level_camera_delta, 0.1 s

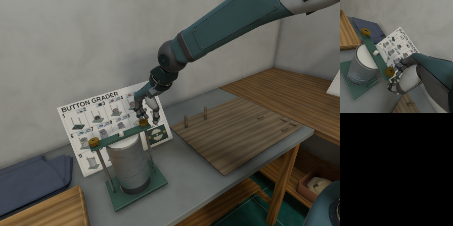R -104 328 523, 0 100 0, -79 0 62, 35, tips 16 23 124, 25 76 126, 6 71 125. Base. Camera 586, -6 51 86, 99 11 0

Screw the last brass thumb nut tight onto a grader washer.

R489500503500499500496t500500500i499493499m500498499 B500500500
